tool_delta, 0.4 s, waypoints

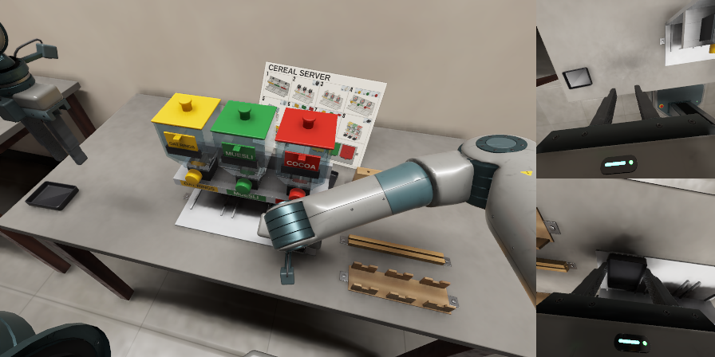R 61 604 337, 10 90 43, -97 -1 24, 83. L -441 398 420, 1 100 0, 97 -1 -23, 43. Base. Camera 635, 0 75 66, 100 0 0

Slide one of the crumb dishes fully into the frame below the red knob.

R499500503500500500490 L500500500 B500500500
